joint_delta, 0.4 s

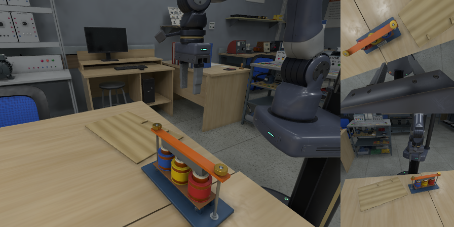R joints -16 25 87 0 68 171, 472 116 1024, -1 0 -100, 42 -91 0, 60. Torso joints 504. Base. Camera 540 636 1160, -2 -92 -39, -100 2 1

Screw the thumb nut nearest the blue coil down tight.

done
